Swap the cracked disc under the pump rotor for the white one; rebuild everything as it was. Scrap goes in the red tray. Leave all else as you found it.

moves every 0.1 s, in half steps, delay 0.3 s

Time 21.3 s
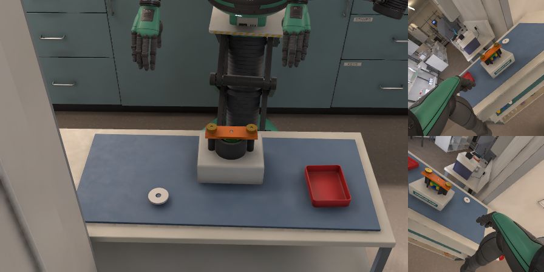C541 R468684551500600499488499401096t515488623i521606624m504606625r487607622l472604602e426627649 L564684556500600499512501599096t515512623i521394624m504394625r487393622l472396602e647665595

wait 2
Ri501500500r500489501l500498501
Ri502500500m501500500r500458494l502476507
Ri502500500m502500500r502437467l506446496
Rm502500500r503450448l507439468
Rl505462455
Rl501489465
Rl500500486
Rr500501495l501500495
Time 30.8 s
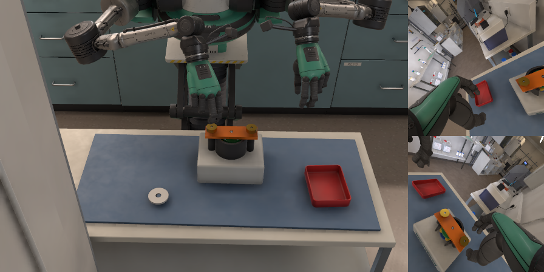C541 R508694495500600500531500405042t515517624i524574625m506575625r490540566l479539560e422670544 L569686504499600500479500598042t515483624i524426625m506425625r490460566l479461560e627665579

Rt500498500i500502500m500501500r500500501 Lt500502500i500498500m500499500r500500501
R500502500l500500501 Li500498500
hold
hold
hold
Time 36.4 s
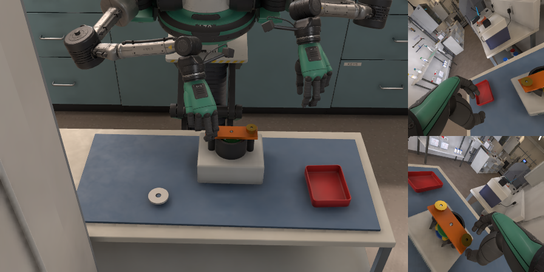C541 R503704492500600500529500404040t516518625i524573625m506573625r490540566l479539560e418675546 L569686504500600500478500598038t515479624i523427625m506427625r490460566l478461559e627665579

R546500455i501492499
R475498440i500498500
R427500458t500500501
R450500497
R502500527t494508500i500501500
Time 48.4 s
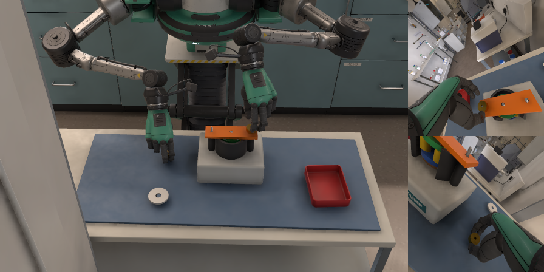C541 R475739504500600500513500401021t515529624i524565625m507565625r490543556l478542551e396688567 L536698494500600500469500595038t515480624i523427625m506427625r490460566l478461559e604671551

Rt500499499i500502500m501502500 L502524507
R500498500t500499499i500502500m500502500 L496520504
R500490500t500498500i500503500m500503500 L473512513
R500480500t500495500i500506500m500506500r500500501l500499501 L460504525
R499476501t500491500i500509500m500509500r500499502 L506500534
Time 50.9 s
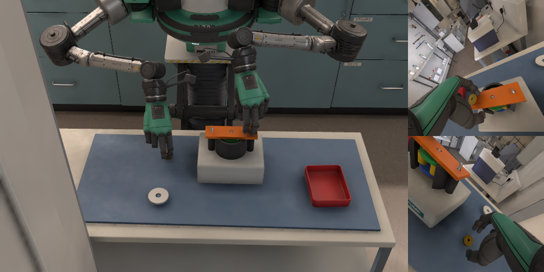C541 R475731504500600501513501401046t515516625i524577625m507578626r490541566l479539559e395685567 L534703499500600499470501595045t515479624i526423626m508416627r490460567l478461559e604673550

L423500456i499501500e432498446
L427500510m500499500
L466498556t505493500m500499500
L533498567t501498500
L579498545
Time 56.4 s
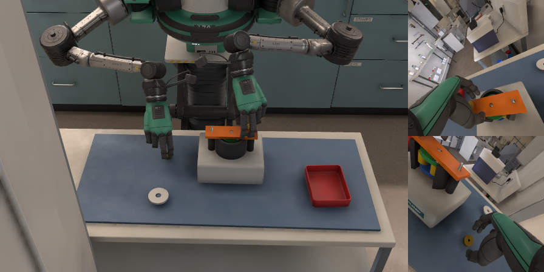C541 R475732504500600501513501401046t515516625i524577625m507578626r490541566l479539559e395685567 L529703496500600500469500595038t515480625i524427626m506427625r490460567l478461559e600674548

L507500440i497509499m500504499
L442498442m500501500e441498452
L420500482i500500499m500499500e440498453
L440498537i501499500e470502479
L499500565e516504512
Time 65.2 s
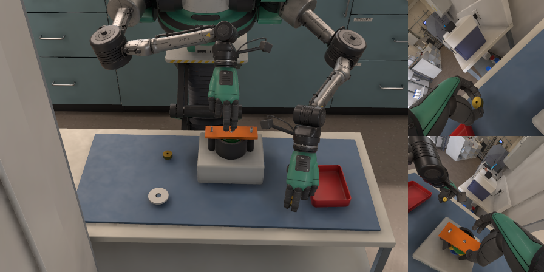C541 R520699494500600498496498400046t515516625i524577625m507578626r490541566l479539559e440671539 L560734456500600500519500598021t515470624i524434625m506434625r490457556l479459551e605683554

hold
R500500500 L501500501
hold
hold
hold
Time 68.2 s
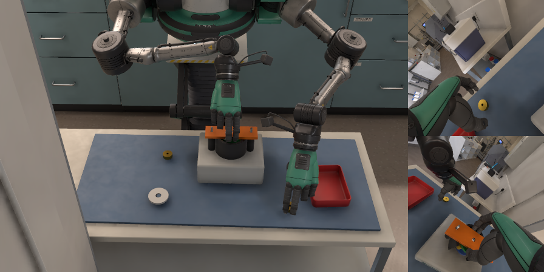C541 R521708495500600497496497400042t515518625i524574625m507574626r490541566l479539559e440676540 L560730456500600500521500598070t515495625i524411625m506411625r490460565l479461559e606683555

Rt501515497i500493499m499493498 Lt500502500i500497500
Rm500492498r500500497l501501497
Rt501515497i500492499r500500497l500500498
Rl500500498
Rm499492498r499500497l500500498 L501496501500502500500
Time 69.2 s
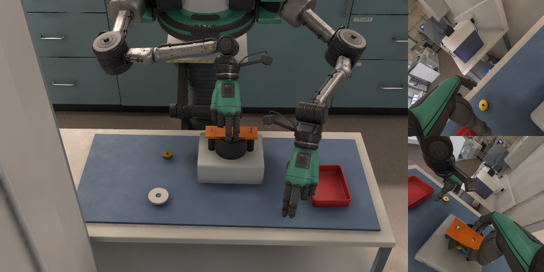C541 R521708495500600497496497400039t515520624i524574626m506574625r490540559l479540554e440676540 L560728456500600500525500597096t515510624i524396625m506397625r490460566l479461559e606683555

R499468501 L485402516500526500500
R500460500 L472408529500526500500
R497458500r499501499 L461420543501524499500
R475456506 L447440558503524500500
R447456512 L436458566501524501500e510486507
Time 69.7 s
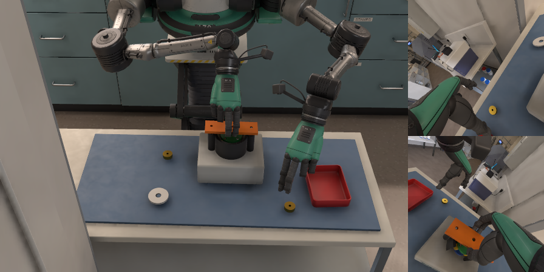C541 R521703495500600497496497400039t515520624i524574626m506574625r490542557l478541551e440673539 L558706458500600500547501588096t515510624i524396625m506397625r490460566l479461559e607676553

R418466516 L431478572500524500500
R403480520e411498523 L429490576500524500500
R397496521e405504533 L428500578501524501500
R397504521e405508542 L429504576501524501500
R400518520503500500500 L431510575501526501500
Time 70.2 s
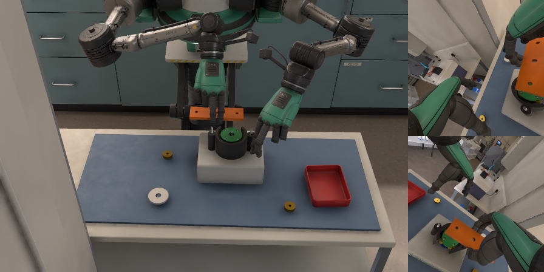C541 R508693497500600496496496400039t515520624i524574626m506574625r490543556l478542551e432670541 L543694474501600499565500576096t515510624i524396625m506397625r490460566l479461559e609672554

R407538522 L435518571503524500500
R423560517 L453518552501520501500
R441578513 L474520527501514501500
R465592508 L490516510
R482602505e477532533 L497508503
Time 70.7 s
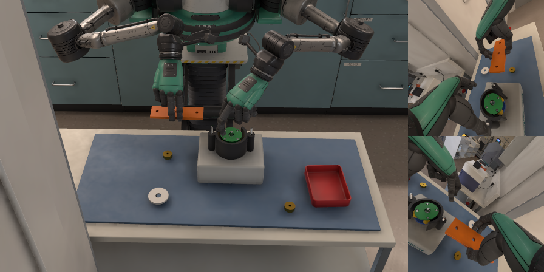C541 R482698502501600497496497400039t515520624i524574626m506574625r490543556l478542551e407673552 L525697493500600500580500560096t515510624i524396625m506397625r490460566l479461559e609674555

R494604503e488532524
R497598503e495530517 L501500501
R500574503
R500546500 L500500500500502500500
R503522500
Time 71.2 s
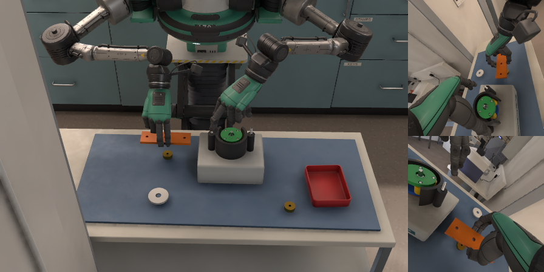C541 R475723504500600497496497400039t515520624i524574626m506574625r490543556l478542551e398682563 L522700495500600500583500556096t515510624i524396625m506397625r490460566l479461559e609676555

R501508501
hold
R500498500t500515497i499492498
hold
hold
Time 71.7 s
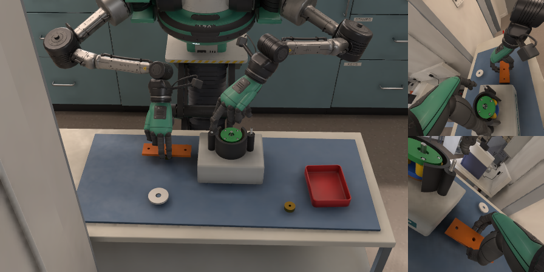C541 R475733504500600497496497400039t515520624i524574626m506574625r490543556l478542551e398686564 L523700495500600500583500556096t515510624i524396625m506397625r490460566l479461559e609676555

R499508501 L501514499
R499514501 L501530499
R499514501 L501544499
R500510500 L500544500
L499538501
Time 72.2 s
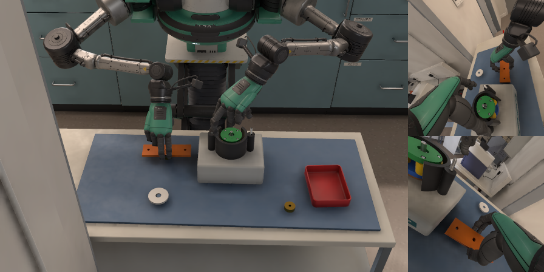C541 R475734504500600497496497400039t514520624i524573625m506574625r490543556l478542551e398687564 L523702495500600500583500556096t515510624i524396625m506397625r490460566l479461559e609676555

R500502500501500499500 L499524501
L500512500
hold
hold
hold
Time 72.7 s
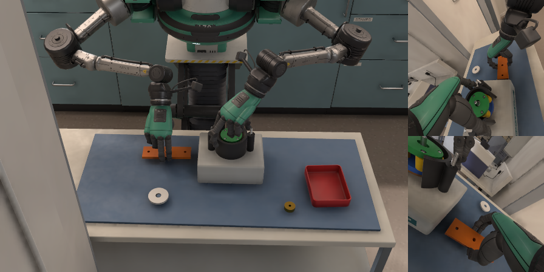C541 R475736504500600497496497400039t514519624i524573625m506574625r490543556l478542551e398687565 L523711495500600500583500556096t515510624i524396625m506397625r490460566l479461559e609680556

Rt501508499i499496499m500496499 Lt500493500i500505500m500506500
Rt500501500i500499500m500499500 Lt500488500i500510500m500511500
Rt500499500i500501500m500501500 Lt500494500i500509500m500505500
Rt500499500i500502500m500502500 Lt500496501i500501500m500502500r500500499
Rt500498500i500503500m500503500 Lt500490502i499501501m500504500r500500497l500500498
Rt500498500i500503500m500503500 Lt500484502i499504501m500506500
Rt500492500i500508500m500508500r500500503l500499503 Li499506501r500500497l501500497
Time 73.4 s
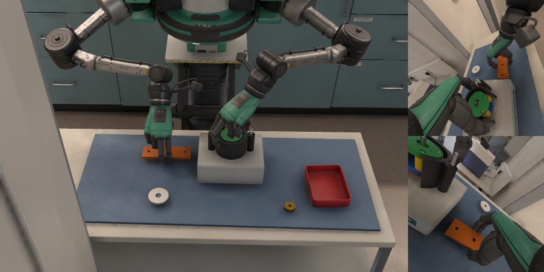C541 R475736504501600497496497400042t514518624i524574625m506574625r490543556l478542551e398687565 L523711495500600500583500556084t515502624i524404625m506404625r490460566l479461559e609680557

Rt501490500i500510500m500511500r500499504 Li500507501m500508500r500500497
Rr501497505l501498506 Lr500500497l501500498
Ri500504500m500504500r500498505l501499504 Lr500500497l500500498
Rr500500504l500500503 Lr500500497l500500498
Rr500501503l500500502
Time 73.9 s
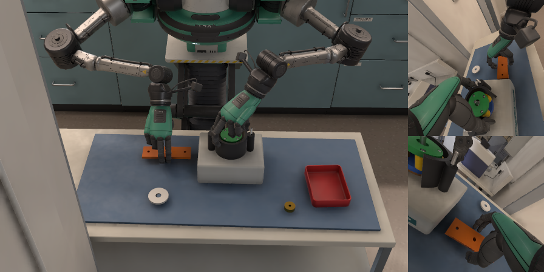C541 R475736504500600498496498400058t514510624i524583625m507583626r490542559l478541553e398688565 L523711495500600500583500556082t515500625i524404626m506404625r490460562l479461556e609680557

R500494500r500500502 Lr500499497l500499498
R500486500r500500502l501500501
R500478500l501500501 L500496500
R500476500r500500501 L500492500r499499499l500499499
R500466500 L500482500
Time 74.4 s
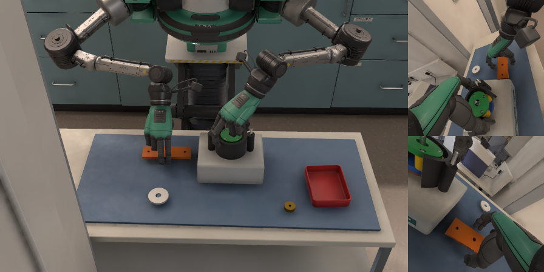C541 R475736504500600498496498400066t515506624i524587625m507587626r490541565l478539558e398687565 L523711495500600500583500556082t515501625i524404626m506404625r491460558l479460553e609680557

R500448500l500500501 L500472500e501484496
R500426500 L500452500r500499499l500499499
R503410500e507464481 L500428500
R511402497501500501500e511460474 L500412500
R524402495e526464464 L500410500
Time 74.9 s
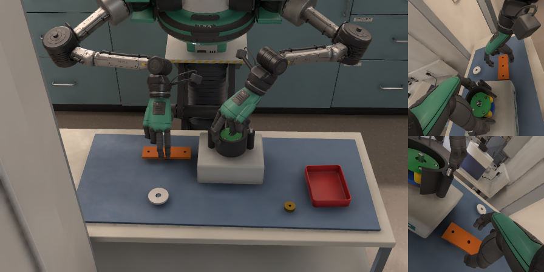C541 R475727504501600497495497400066t515506624i524587625m507587626r490541566l479539559e398685564 L523708495500600500583500556082t515501625i524404626m506404625r490458557l478459552e609679556

R541414492e541468454 L520420505
R561428486 L553434514
R580446483501500501500 L583454524
R593466484 L601474530
R597484482 L608490532
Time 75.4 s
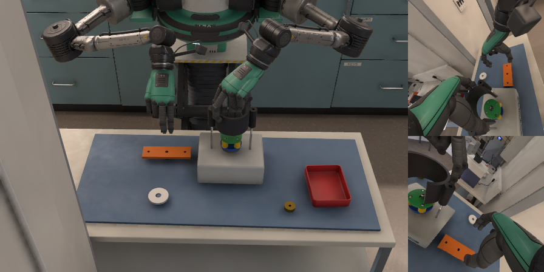C541 R480703503500600498496498400066t515506624i524587625m507587626r490541566l479539560e403676556 L524687495500600500583500555082t515501625i524404626m506404625r490458556l478458551e608671553

R599496481 L605502532
R597504480e590488467 L601516530
R596512481501500499500e587490476 L597534529
R579518484e573496484 L583556527
R549522492 L566578521
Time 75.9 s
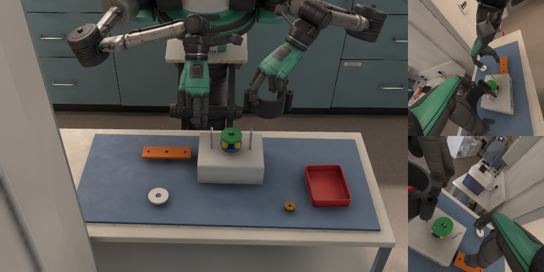C541 R504695498500600500496500400066t515506624i524587625m507587626r490541566l479539560e426672543 L549681503500600499583501556082t515501625i524404626m506404625r490458556l478458551e622669570

R521520495 L543594516
R506512497 L520602508
R500504500 L507608504
L503608503
R500500500 L501598501
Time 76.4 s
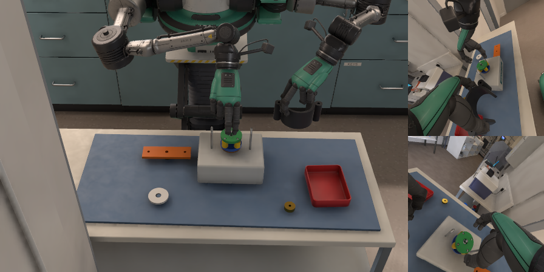C541 R521700495500600501496501400066t515506624i524587625m507587626r490541566l479539560e441671539 L569698509500600500583500555082t515501625i524404626m506404625r490458556l478458551e631667591

L499580501
L499556501
L500528500
L500510500
hold
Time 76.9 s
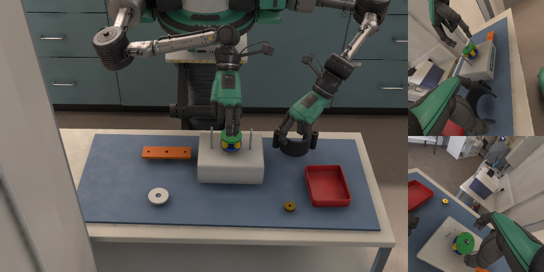C541 R521700495500600500496500400066t515506624i524587625m507587626r490541566l479539560e441672539 L570725509500600500583500555082t515501625i524404626m506404625r490458556l478458551e631669593

hold
R499520501 L499500501t500490501i499505501m500506500
R500540500 Lt500497500i500502500m500502500
R500550500 Lt500501500i500499500m500499500
R501548501 L501498501t500501500i500498500
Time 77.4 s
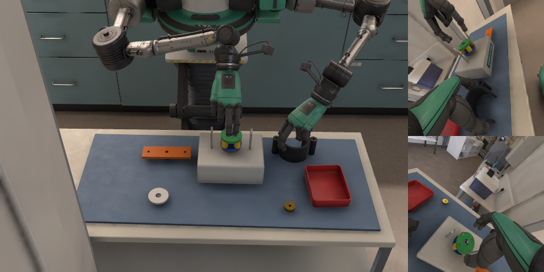C541 R521700495500600500496500400066t515506624i524587625m507587626r490541566l479539560e441672539 L570729509500600500583500555082t515501625i524404626m506404625r490458556l478458551e631670593

R500548503 L501490501t500501500i500498500m500498500
R500544500 L500480500t500502500i500498500m500497500
R500536500 L500476500t500505500i500496500m500494500r500501502l500501501
R500524500 L500476500t500505500i500496500m500495500r500503503l500500503
R499514501 L500476500r500501506l500501503
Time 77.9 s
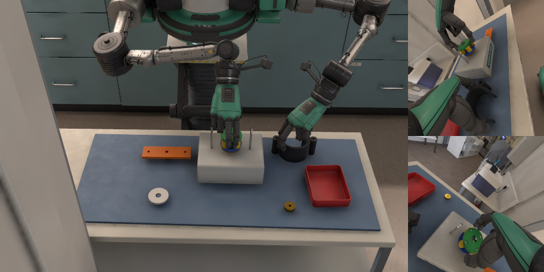C541 R521712495500600500496501400066t515506624i524587625m507587626r490541566l479539560e440678540 L570728509500600500583500555086t515503625i524402626m506402625r490458556l478458551e631670593

L500476500t500501500r500501504l501502505
L500484500t500501500l501501503
Lr500499504l500500503
Ll500500502
Lr500500503
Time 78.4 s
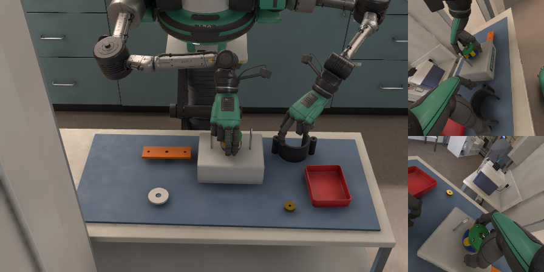C541 R521718495500600500495501400066t515506624i524587625m507587626r490541566l479539560e440681541 L570722509500600500583500555096t515508624i524398626m506397625r490460561l478459555e632669594

hold
Lr500501501l500500501
Rt500506500i500494500m500494500 Lt500493500i500503500m500506500l501501502
Rt500512500i500488500m500489500 Lt500488500i500509500m500511500
Rt500502500i500499500m500499500 Lt500488500i500508499m500512500
Rt500504500i499498500m500499499r500500499l500500499 Lt500489500i500505498m500512500
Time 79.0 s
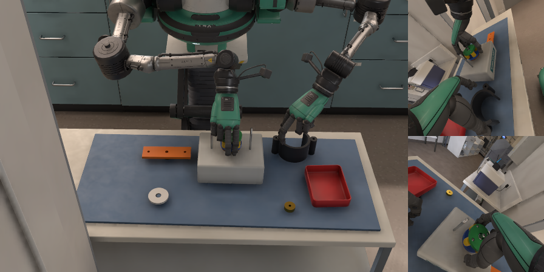C541 R521718495500600500495500400066t515506624i524587625m507587626r490541566l479539560e440681541 L570721509500600500583500555096t515509624i524398626m506397625r490460566l478460559e632669594

Rt501510499i499496500m500497499r500500497l500500497 Lt500494500i500507499m500506500
Rt501515499i499492500m500493499 Lt500494500i500505500m500505500
Rr500500497l501501497 Lt500497500i500506500m500504500
Rt500514498i500491499m500492499r500500497l501501498 Li500501500m500501500
Rl501501498 Lt501493500i500504500m500503500r500500499l500500499
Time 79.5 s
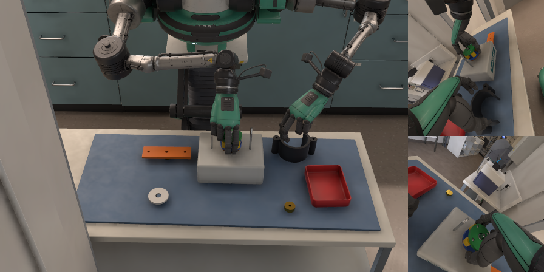C541 R521718495500600500495500400053t515513624i524581625m507581625r490541564l478540558e440680541 L570721509500600500583500555065t515492624i524411625m506413625r490460566l479461560e632669594

Rt501514498r500500497l500500498 Lt500499500i500501500m500501500r500499500
R500498500t501515498l500500498 L499498501t500494500i500504500m500504500r500500499
Ri499492499m499494499r500501497l500500498 L500492500t500503500i500501500m500501500r500500501
R500494500 L500488500m500499500l500500501
R500492500r500501498l500501498 L500488500m500499500
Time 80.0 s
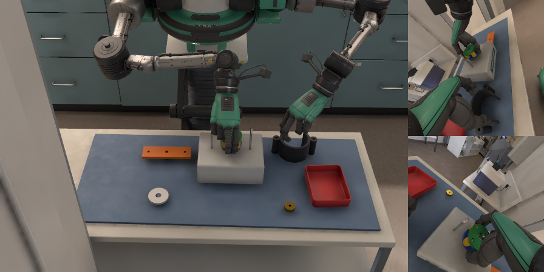C541 R521718495500600500495500400052t515513624i524580625m507580625r490540560l479541554e440681541 L570721509500600500583500555056t515487624i524416625m506417625r490460566l479461559e632669594

R501484501e500486497 L499488501500496500500m500499500
R501472501r499501498 L499488501500490500500
R500458500 L496470499500486500500
R500448500 L491438497500484500500
R499442501 L479418493500484500500
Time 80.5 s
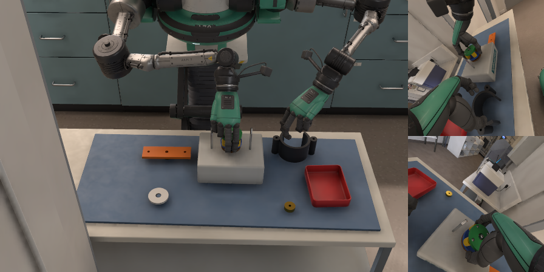C541 R521716495500600500495500400052t515513624i524580625m506580625r490542557l478541552e440679540 L570718509500600500582500557058t515489624i524417625m506417625r490460566l479461560e632668594

R499440501 L462416488500486500500e494502469
R483438503 L444428483500486500500e486508448
R458438509 L429444479500486500500
R430446516 L416464475500486500500
R406462520e418490519 L409478474500484500500
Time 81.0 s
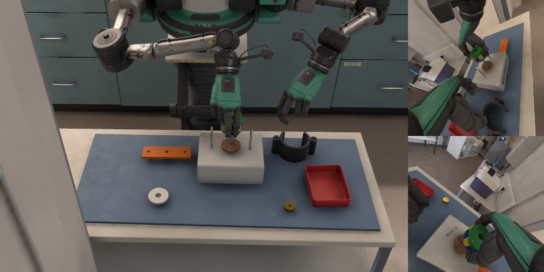C541 R521702495501600500496500400052t515513624i524580625m506580625r490542556l478542551e441673539 L564701507500600500573501568058t515489624i524417625m506417625r490460566l479461560e631667591

R394482523e404498530 L406492474500484500500
R392494526e402504539 L408500475500484500500
R392498526 L408506475499486499500
R392502526503500500500 L410514475499486499500
R393500525 L426516479500486500500
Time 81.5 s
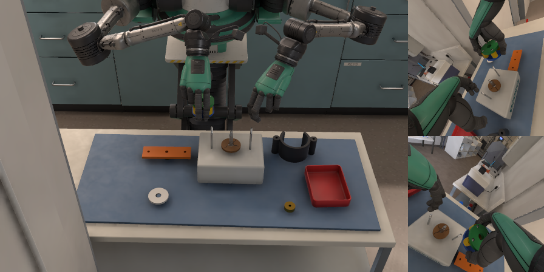C541 R499692500501600500496500400052t515513624i524580625m506580625r490542556l478542551e424670543 L541695500500600500563500578058t515489624i524417625m506417625r490460566l479461560e622672570

R392500526 L452520487500490500500
R393500528 L477518495499494501500
R394502526e421490594 L493512499
R400508523e431486598
R407516522e443486597
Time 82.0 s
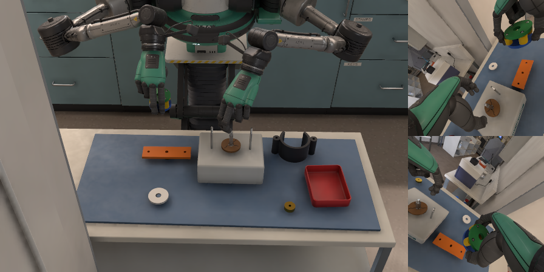C541 R471692506501600500496500400052t515513624i524580625m506580625r490542556l478542551e399673559 L523699495500600501554499584058t515489624i524417625m506417625r490460566l479461560e608676554

R430522518503500500500e458490579
R459522511 Le501496499
R483516503
hold
L501500501
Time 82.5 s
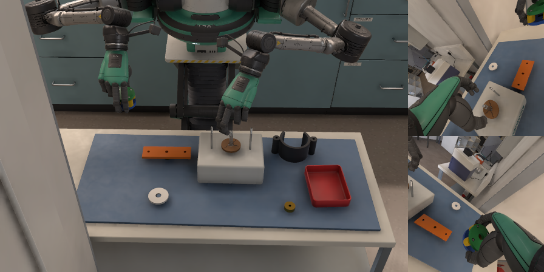C541 R448696512501600501496501400052t515513624i524580625m506580625r490542556l478542551e382670583 L522700495499600500553500585058t515489624i524417625m506417625r490460566l479461560e608676554

hold
hold
L501520501
L503542503
L503554503
L500554503
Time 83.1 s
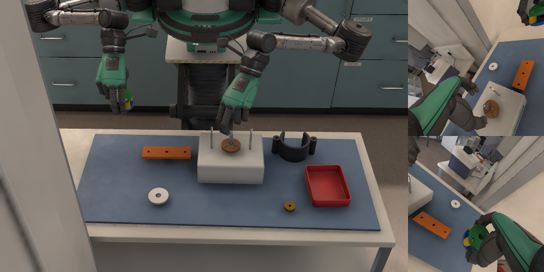C541 R447697512500600501496501400052t515513624i524580625m506580625r490542556l478542551e381670586 L522700495499600500553500585058t515489624i524417625m506417625r490460566l479461560e608676554

L500556503
L499552501
L499540501
L500526500
L500512500
